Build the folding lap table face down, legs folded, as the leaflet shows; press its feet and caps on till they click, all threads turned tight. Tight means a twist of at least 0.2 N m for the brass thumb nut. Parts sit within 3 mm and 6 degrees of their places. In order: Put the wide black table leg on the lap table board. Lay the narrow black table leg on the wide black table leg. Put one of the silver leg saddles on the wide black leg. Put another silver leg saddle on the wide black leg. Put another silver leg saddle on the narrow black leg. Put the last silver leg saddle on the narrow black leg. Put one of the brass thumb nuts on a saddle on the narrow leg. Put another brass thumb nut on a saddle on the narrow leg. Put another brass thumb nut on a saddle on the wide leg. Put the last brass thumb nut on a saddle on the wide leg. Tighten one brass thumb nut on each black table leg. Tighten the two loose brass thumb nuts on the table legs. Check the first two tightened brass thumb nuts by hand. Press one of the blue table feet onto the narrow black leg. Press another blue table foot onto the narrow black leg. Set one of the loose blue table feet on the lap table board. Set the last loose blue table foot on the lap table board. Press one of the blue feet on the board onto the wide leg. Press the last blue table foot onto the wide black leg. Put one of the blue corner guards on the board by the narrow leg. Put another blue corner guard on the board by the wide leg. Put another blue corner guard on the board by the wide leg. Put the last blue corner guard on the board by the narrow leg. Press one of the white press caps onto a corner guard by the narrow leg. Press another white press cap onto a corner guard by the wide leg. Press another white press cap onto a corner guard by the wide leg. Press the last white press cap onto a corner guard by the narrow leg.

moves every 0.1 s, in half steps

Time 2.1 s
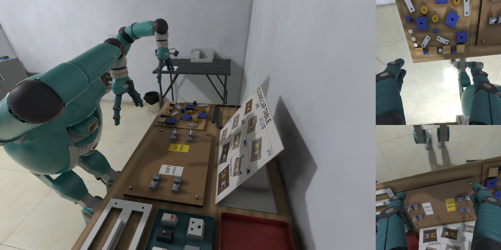C534 R439590411500600500535500594126t500425646i512574647m488574647e417543341 L468584496500600500464500407126t500575645i512426647m488426647e412538544

hold
B501501500
B504505502
B509510504
B513515506
B517520507
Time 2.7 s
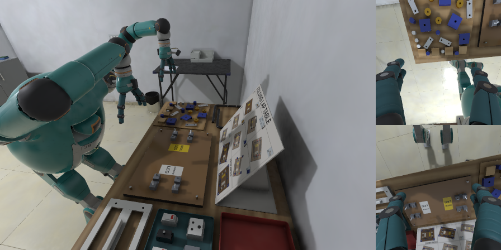C534 R444590414500600500534500594126t500425646i512574647m488574647e423543344 L471584500500600500465500406126t500575645i512426647m488426647e415538547

B520525509
B524528510
B526531511
B528534512
B530536513
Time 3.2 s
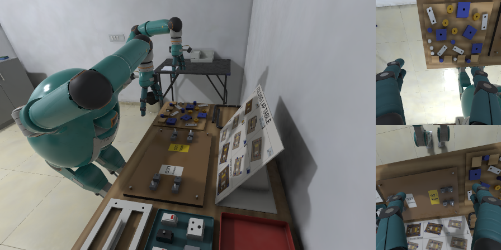C534 R462590428500600500531500595126t500425646i512574647m488574647e443543357 L486584515500600500469500405126t500575645i512426647m488426647e428538560

B531537514
B531537514
B531537513
B531537513
B530535513
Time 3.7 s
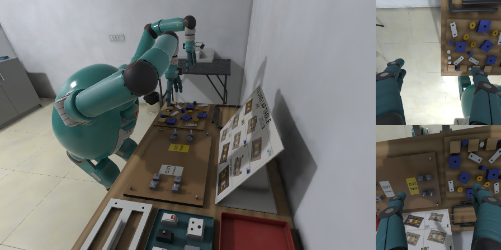C534 R485590447500600500526500597126t500425646i512574647m488574647e470543375 L504584535500600500474500403126t500575645i512426647m488426647e444538578

B527533512
B525530510
B522526509
B519522508
B515518507
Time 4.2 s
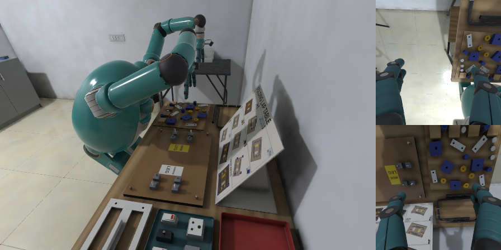C534 R502590463500600500522500597126t500425646i512574647m488574647e489543390 L518584552500600500478500403126t500575645i512426647m488426647e456538591

B511513505
B507508503
hold
hold
hold
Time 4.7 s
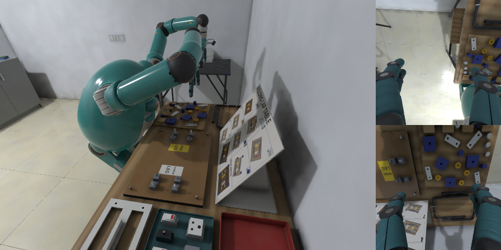C534 R506590467500600500521500598126t500425646i512574647m488574647e494543394 L521584556500600500479500402126t500575645i512426647m488426647e459538595

hold
hold
hold
L500500500
L502502501498498499500
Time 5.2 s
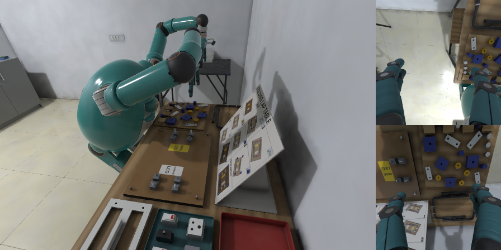C534 R506590467500600500521500598126t500425646i512574647m488574647e494543394 L521584555500600500479500402126t500575645i512426647m488426647e459538595

L505504504496498500500e503512508
L508508506494496499500e509522513
L510512507494496499500e511526514
L513514506493496501500e515530516
L516516503493494501500e519534515
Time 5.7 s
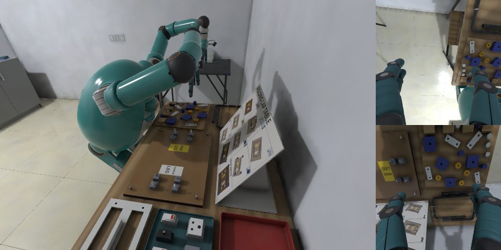C534 R506590467500600500521500598126t500425646i512574647m488574647e494544394 L524586557500600494482494402126t500575645i512426647m488426647e461543598

L520518500491494500500e525536513
L522520495490496502500e530536511
L525520489492498503500e536536508
L527520484495500502500e540532503
L528520478497500503500e545530498
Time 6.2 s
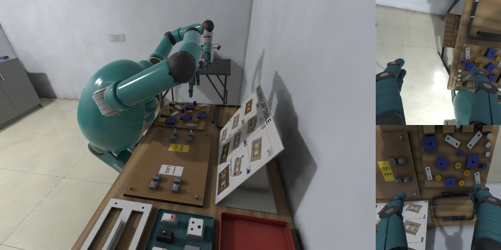C534 R506590467500600500521500598126t500425646i512574647m488574647e494544394 L530591554498599487485487402126t500575645i512426647m488426647e469553600

L529516471499502502500
L529512469501502503500
L528508467504502502500e548510482
L527504466504504500500e547502480
L527498464507504499500e544494476
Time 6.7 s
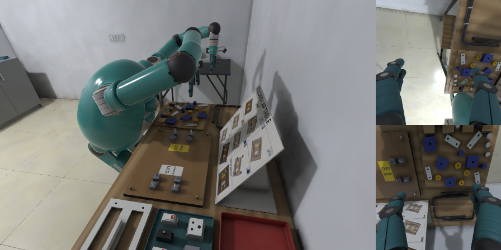C534 R506590467500600500521500598126t500425646i512574647m488574647e494543394 L538594545497599489483489402126t500575645i512426647m488426647e482557597

L524498467510504498500e539492476
L520492472510504498500e532488477
L515492476508502497500e527488479
L514492480508502497500e522488481
L512492483508502497500e516488485
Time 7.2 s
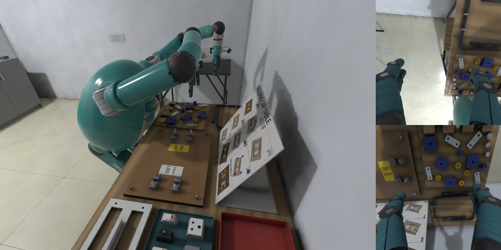C534 R506590467500600500521500598126t500425646i512574647m488574647e494543394 L542592539498600498480497402126t500575645i512426647m488426647e491554591

L508492486506502496500e512490488
L505494494503500497500e508494493
Le502494496
L500500500
hold
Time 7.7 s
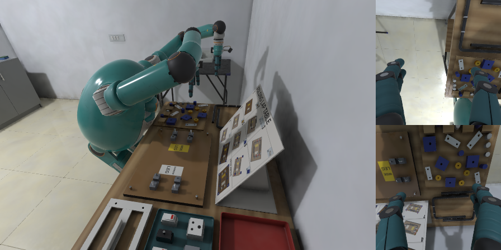C534 R506590467500600500521500598126t500425646i512574647m488574647e494543394 L543591537500600500480500402126t500575645i512426647m488426647e493552589

hold
hold
R510508511500486500500t500508500i500492500m500492500 L515510487t500492500i500509500m500509500
R522520523500470500500t500512500i500488500m500488500 L531522475t500488500i500512500m500512500
R538534542500450500500t500511500i500489500m500489500 L551536462t500489500i500511500m500511500
R551544556500434500500t500509499i500490499m500490499 L564542452t500491499i500511499m500511499
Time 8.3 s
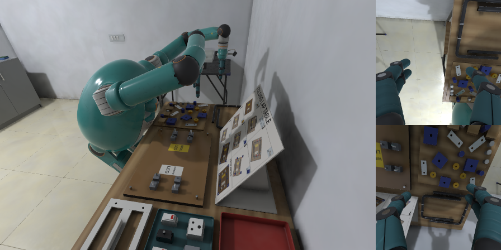C534 R511595473500600500494500600108t500437646i512562647m488562647e497548399 L551596531500600500480500402108t500563646i512438647m488438647e498553585

R557550563500424500500t500507500i500489500m500489500e524542568 L569546446t500493500i500511500m500511500
R559550564501422498500t500506500i500489500m500489500e519540570 L569546446t500494500i500511500m500511500
R559550564501422498500t500506500i500488500m500488500e514540575 L568548447t500494500i500512500m500512500
R558550566501422498500t500507500i500489500m500489500e507536576 L569546446t500493500i500512500m500512500
R558552566503420499500t500507500i500489500m500489500 L567548445t500493500i500512500m500512500
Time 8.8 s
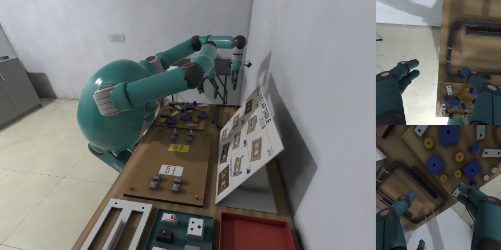C534 R527609490499600499429500570081t500447646i512545647m488545647e502559419 L570609516499600500480500402081t500553646i512456647m488456647e513557568

R557550563503422499500t500508500i500488500m500488500 L566546447t500492500i500512500m500512500
R553546557501430498500t500508500i500488500m500488500 L565544448t500491500i500512500m500512500
R546540549502440496500t500509500i500488500m500488500 L559540452t500491500i500512500m500512500
R534528537502456496500t500509500i500488500m500488500 L543532464t500491500i500512500m500512500
R520518523501472498500t500509500i500493500m500493500 L528518478t500490500i500505500m500505500
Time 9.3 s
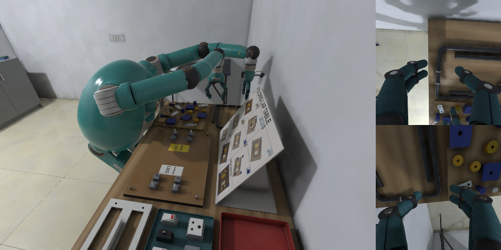C534 R539619503499600500403499524052t500459646i512528647m488528647e499568439 L584619504500600500479500402051t500541646i512473647m488473647e524563549

R510506511501486498500t500512500i500494500m500494500 L513508491t500488500i500505500m500505500
Rt500512500i500496500m500496500 Lt500488500i500504500m500504500
Rt500512500 Li500501500m500501500
R500500500t500505499i500494499m500494499 Lt500494499i500507499m500507499
R500504500t500504500i500499500m500499500 L500502500t500496500i500501500m500501500
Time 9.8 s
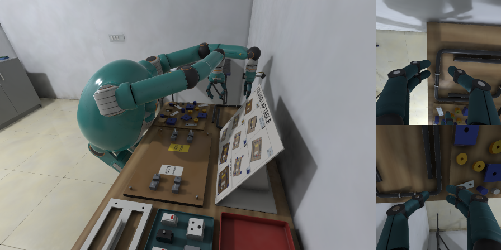C534 R539620504500600500402500520031t500474646i512522647m488522647e499568442 L585620503500600500479500402032t500527645i512478646m488478646e525564547

R498520504t500502500 L497520501t500493498i500505499m500505499
R498540508t500502500 L497540501t500486496i500508497m500508497
R497554512e499524506 L497554503t500499500i500498500m500498500
R498558510e500524509 L497558503i500496501m500496501
R497554507 L497552503
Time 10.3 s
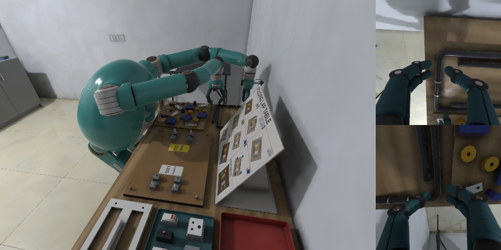C534 R539632506500600500402500520030t500475646i512522647m488522647e499573443 L584632504500600500480500402027t500522645i512479646m488479646e525568549

R498546504 L498544499
R502534501 L500534500500500500500
R500526500 L500528500
R500516500 L500514500
hold
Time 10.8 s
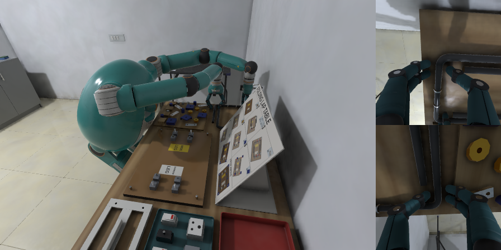C534 R539638506500600500402500520029t500475645i512522646m488521646e499578443 L584638504500600500480500402029t500524645i512477646m488477646e525572549

Ri500501500m500502500
hold
Ri500502500m500503500
hold
R497504501500500500500m500503501 L500502500t500501500
R497492501i500502501m500503501 L500490500
R497474501t500501500 L500472500
R500454500m500503501 L500452500
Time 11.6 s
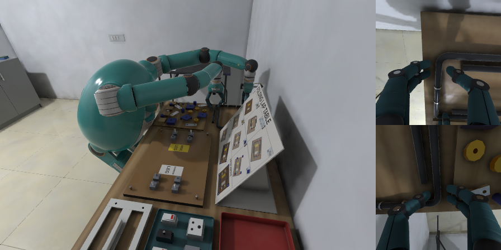C534 R539635506500600500402500520031t500476645i512524647m488524647e499577443 L584634504500600500480500402030t500524645i512477647m488477647e525571549

R500444500t500501500i500499500m500500501 L500444500
R500444500t500499500m500499500 L500444500
R500446500 L500446500
R501456498t500499500 L500456500
R500468500 L500468500
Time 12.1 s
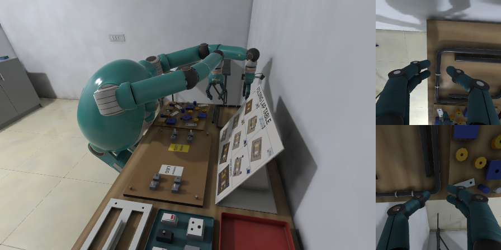C534 R539621506500600500402500520031t500475645i512523647m488524647e498569443 L584621504500600500480500402031t500524645i512477647m488477647e524565549

R500484500 L500486500
L500496500
R500500500 L500500500
hold
R500504500 L500504500
R500520500 L503520499
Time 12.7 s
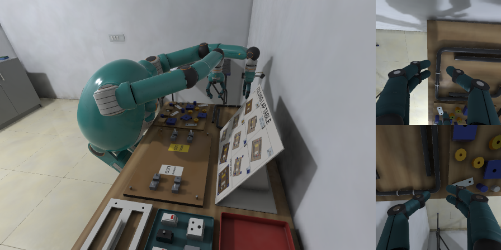C534 R539620506500600500402500520031t500475645i512523647m488524647e498568444 L584620504500600500480500402031t500524645i512477647m488477647e524564549

R501538498e504512495 L503540499e505510498
R501552498 L504554500
R501556498 L504558500
R500554500 L503552499
R500542500 L503542499
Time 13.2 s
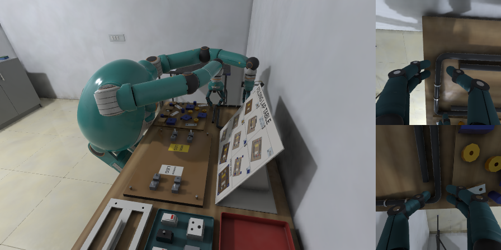C534 R539634506500600500402500520031t500475645i512523647m488524647e499575443 L585634504500600500480500402031t500524645i512477647m488477647e525569548

R500532500 L500534500
R500526500 L500526500
R500516500 L500514500
hold
L500502500
Ri500501500
hold
R500506500m500502500 L500504500
R500508500i500502500m500503500 L500508500
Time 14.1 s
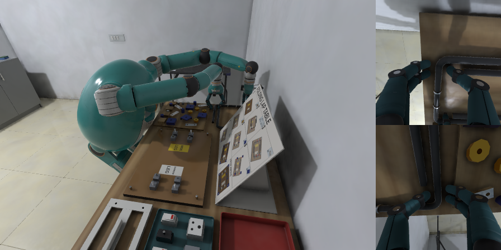C534 R539638506500600500402500520029t500476645i512522646m488522646e499578442 L585638504500600500480500402030t500524645i512477646m488477646e525572548

hold
Ri500502501m500503501
hold
Ri500502501m500504501
Rm500504501 Lt500499501
hold
R500504500t500500501m500504502 L500504500i500500501
R500492500 L499492502
R500474500i500503502m500504502 L499474502
R498454499i500501500 L500454500
R498444499i500499499m500499499 L498444499t500501499i500500499
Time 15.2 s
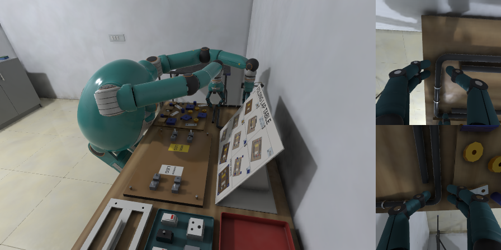C534 R539633506500600500402500520032t500476646i512525648m488525648e499575442 L585633504500600500479500402030t500524646i512477647m488477647e525570548

R500444500i500498499 L500444500
R500446500m500498499 L502446501
R500456500t500500499 L500456500
R500468500 L498468499
R500484500 L500484500
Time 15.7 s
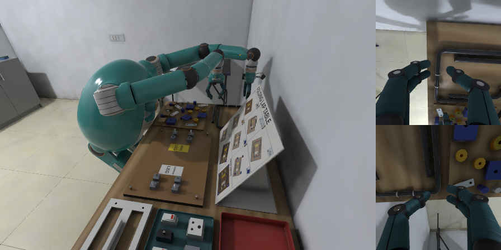C534 R539620506500600500402500520030t500476645i512523646m488524647e498569443 L585620504500600500480500402031t500524645i512477646m488477647e524564548

hold
L500500500
L500500500
R500504500 L500504500
R501520498e503504499 L500520500
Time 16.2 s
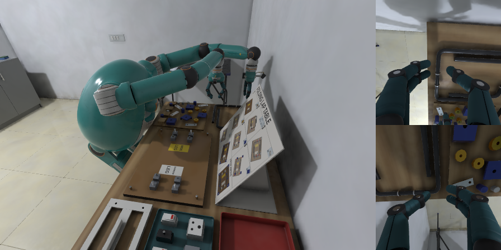C534 R539620506500600500402500520031t500476645i512523646m488524647e498568443 L585620504500600500480500402031t500524645i512477646m488477647e524564547

R502540496e506514496 L500540500
R503554497 L502552501
R502560496 L502558501
R501550498 L501548498
R501544498 L498544499
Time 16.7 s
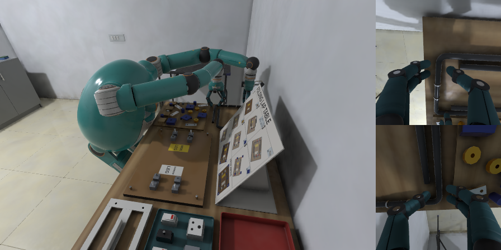C534 R539634505500600500402500520031t500476645i512523646m488524647e499575442 L585633504500600500479500402031t500524645i512477646m488477647e525570548

R500534500 L500532500
R500526500 L500526500
R500514500 L500514500
hold
hold
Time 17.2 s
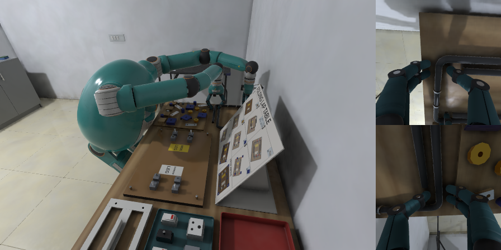C534 R539638505500600500402500520030t500476645i512523646m488523647e499578441 L585638504500600500479500402031t500524645i512477646m488477647e525573548

L502504501
L502506501
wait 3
R503502499 L500502500i500500501
R503488499i500501500 L500488500
R500472500 L500472500
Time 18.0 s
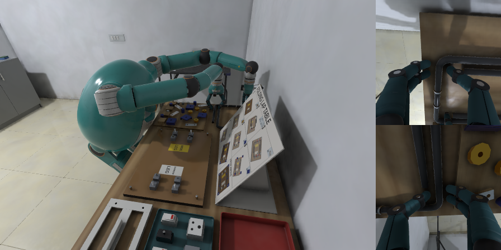C534 R539637505500600500402500520030t500476645i512523646m488523647e499578441 L585637504500600500479500402031t500525645i512477647m488477646e525572548

R500454500 L500454500e499472497
R500446500 L498446499
R500444500e496462505 L500442500
R500446500 L500446500
R501458498 L500458500
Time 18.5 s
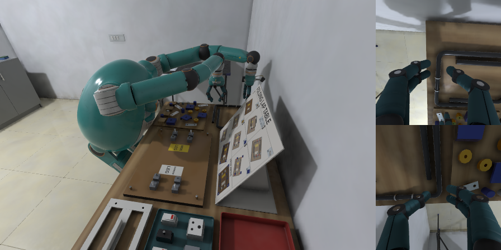C534 R539624505500600500402500520031t500476645i512523646m488523647e499569442 L585624504500600500480500402031t500525645i512477647m488477647e525565548

R500472500 L498472499
R500484500 L500482500
hold
hold
hold
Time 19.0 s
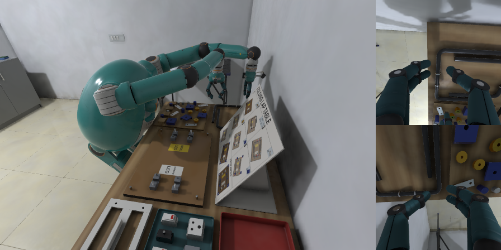C534 R539620505500600500402500520031t500476645i512523646m488523647e498568442 L585619504500600500480500402031t500525645i512477647m488477647e524563547

R501520498 L500520500
R501540498 L500542500
R501554498 L502556501
R500556500 L501556498
R500550500 L500552500
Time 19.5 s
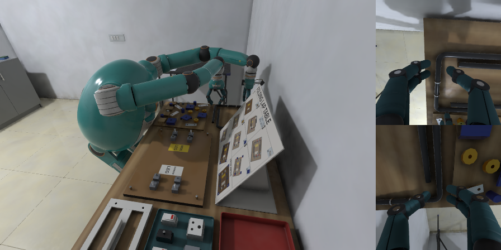C534 R540631504500600500402500520031t500476645i512523646m488523647e499573441 L585631503500600500479500402031t500525645i512477647m488477647e525568548

R500542500 L500542500
R499534502 L500534500
R500526500 L500526500
R500514500 L500514500
L500504500
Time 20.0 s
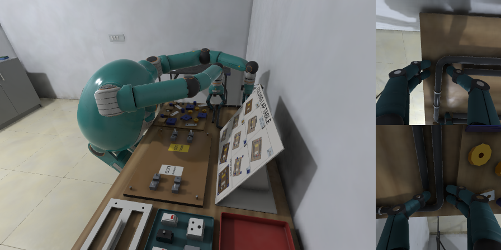C534 R540638504500600500402500520031t500476645i512523646m488523647e500578441 L585638504500600500480500402031t500525645i512477647m488477647e525572548

hold
Li500500499
R500502500
R500504500 L500504500
R500506500 L500506500
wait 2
Lt500498500i500501500m500502500
Rt500500501i500500501 L500504500t500494499i500504499m500504499
R500490500 L500490500t500492498i500505499m500506499
R500474500 L501472498
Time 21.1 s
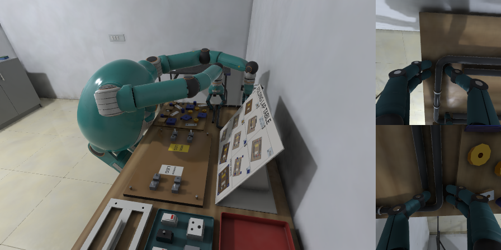C534 R539638504500600500402500520031t500476646i512523647m488523647e500578441 L585638504500600500479500402023t500520644i512480645m488480646e525572548

R500454500e499466502 L501452498500500500500t500504501i500497501m500497501
R500446500 L500446500
R501442498 L499444502
R501446498 L500446500
R502456501 L500456500
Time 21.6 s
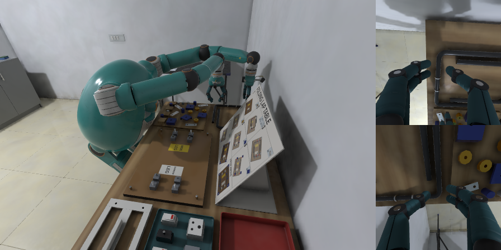C534 R539624504500600500402500520031t500476646i512523647m488523647e499570441 L585624504500600500480500402029t500523645i512478646m488477647e525566548

R500470500 L500470500
R500484500 L500484500
hold
hold
hold
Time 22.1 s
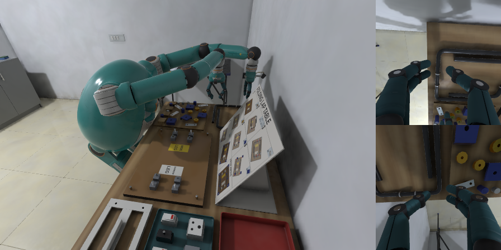C534 R540620504500600500402500520031t500476646i512523647m488523647e498568442 L585620504500600500479500402029t500524645i512477646m488477647e525564547

R499500502 L501482498500512500500
L502464495500530500500
R498500504 L504470486500554500500
L506492483500576500500
R501500503 L509508480500586500500
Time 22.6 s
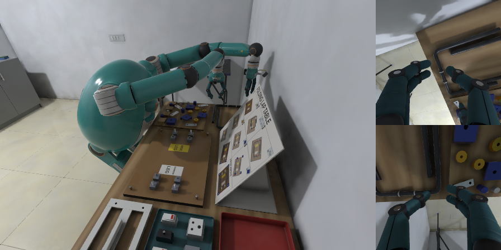C534 R539620505500600500402500520031t500476646i512523647m488523647e498568443 L586615501500600500438500421029t500524645i512477646m488477647e525563544

R501500503498502499500 L510512483500588500500
R498500504 L507514479499588502500
R497500503500500500500 L506514481500588500500e505504480
R498500504 L508514482498588499500
L508512482498586499500
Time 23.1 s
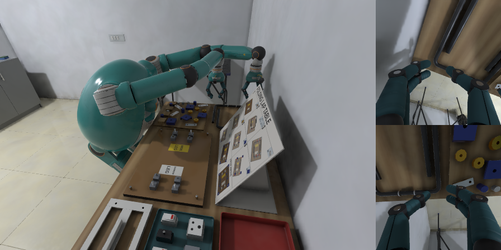C534 R539620506500600500402500521031t500476646i512523647m488523647e498567444 L589618496500600500400500491029t500524645i512477646m488477647e527565538

R498502504 L507514485500568500500
R499500502 L505508489500548500500
L502502495500526500500
hold
L500500500
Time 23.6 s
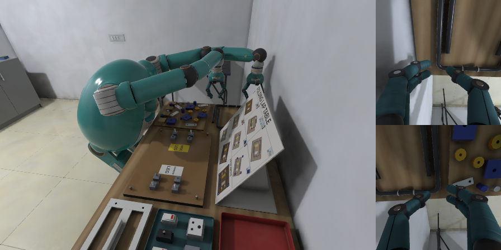C534 R539620506500600500402500521031t500476646i512523647m488523647e498568444 L590620494500600500402500522029t500524645i512477646m488477647e527567535

hold
R500504500 L500504500
R500520496 L498520499
R498540490 L498540499
R498554486 L500556500
R498560486500498500500 L501560498
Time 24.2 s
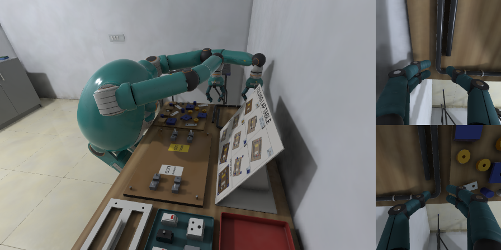C534 R538627504500600500402500521031t500476646i512523647m488523647e499572441 L589627494500600500402500521029t500524645i512477646m488477647e528570536

R500554491 L499554497
R498546495 L500544500500498500500
R498536499e502512496 L500534500
R500528500 L500526500
R500514500 L500516500
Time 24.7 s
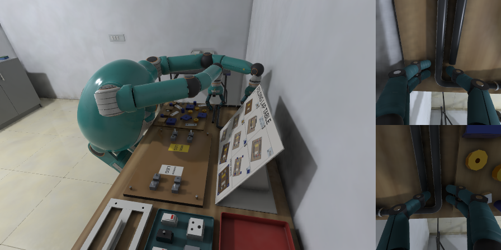C534 R538638503500600500402501520030t500476646i512523647m488522647e500577439 L589638493500600500402500520029t500524645i512478646m488477646e528576536

hold
Rt500500499
Ri500501500
Rt500506499i500496500m500496500 Lt500497500i500503500m500503500
R503506499t500505500i500495500m500496500 L497506501t500496500i500504500m500504500
R504502500m500496500 L497504501
Rt500504500i500495500m500495500 Lt500496500i500504500m500504500
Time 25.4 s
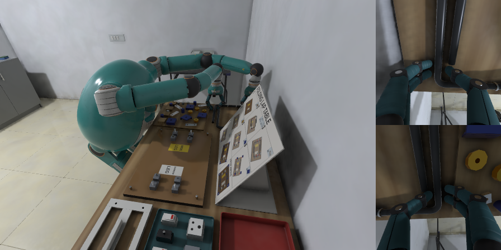C534 R538638503500600500402500520022t500480645i512519646m488518646e500577439 L589638493500600500402500520024t500521645i512480646m488480646e528576536

Rt500504500i500495500m500496500 L500504500t500496500i500504500m500504500
R503502499500500500500t500504500m500496500 Lt500496500m500504500
Rt500504500i500496500m500496500 Lt500495500i500504500m500504500
Rt500504500i500495500m500496500 Li500504500m500504500
Rt500504500m500501500 Lt500495500i500504500m500504500
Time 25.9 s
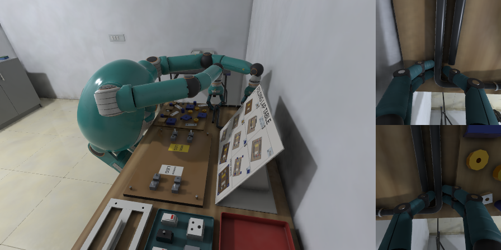C534 R539638503500600500402500520012t500485645i512514647m488514647e500577439 L589638493500600500402500520015t500516645i512485646m488485646e528576536

Rt500501500i500499500m500499500 Lt500495500i500499500m500499500
Rt500508496i500494497m500493497 Lt500495500m500499500
Rt500516492i500487494m500485494 Lt500497499i500503499m500503499
Rt500521489i500482492m500481492 Lt500489495i500512496m500512496
Lt500482490i500518493m500518493
Lt500479489i500519492m500519492
